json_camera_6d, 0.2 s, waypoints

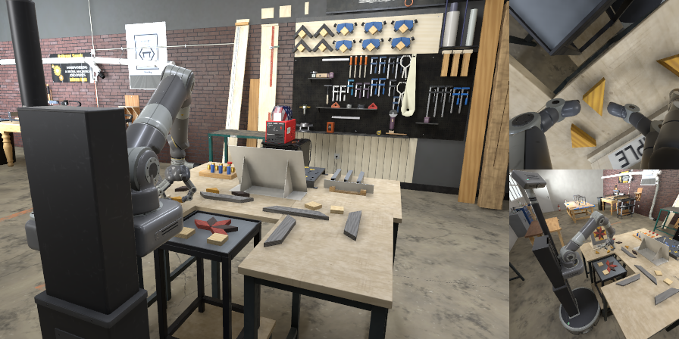R -354 147 1518, -7 98 20, -90 3 -43, 42, tips 0 -34 158, 30 124 157, 0 31 160, -30 123 159. Base. Camera 543, 1 -97 -24
{"arm": {"position": [-0.354, 0.147, 1.518], "rotation": [0.427, 0.213, -0.879, -0.902, 0.027, -0.432], "gripper": 0.042, "thumb": [0.000, -0.034, 0.158], "index": [0.030, 0.124, 0.157], "middle": [0.000, 0.031, 0.160], "ring": [-0.030, 0.123, 0.159]}, "base": [0.000, 0.000, 0.000]}

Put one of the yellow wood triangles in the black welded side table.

{"arm": {"position": [-0.354, 0.160, 1.522], "rotation": [0.427, 0.213, -0.879, -0.902, 0.028, -0.432], "gripper": 0.041, "thumb": [0.000, -0.034, 0.158], "index": [0.030, 0.125, 0.157], "middle": [0.000, 0.032, 0.160], "ring": [-0.030, 0.125, 0.157]}, "base": [0.000, 0.000, 0.000]}
